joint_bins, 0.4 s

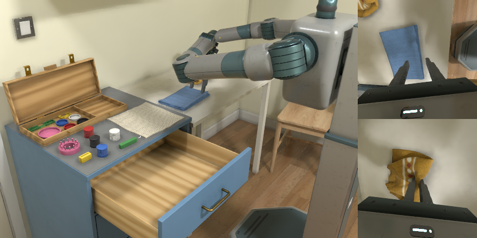R joints 78 33 -95 48 -94 63 -73, 820 -392 785, 21 0 -98, -98 1 -21, 14. L joints 71 0 -78 76 59 -93 -15, 653 -106 847, 17 0 -98, -98 -5 -17, 58. Torso joints 694. Base. Camera -330 1280 1548, 55 -69 -46, -78 -63 1

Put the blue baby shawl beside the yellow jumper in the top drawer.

128 128 128 128 128 128 128 14 126 127 127 123 126 132 125 123 128 128 128 128
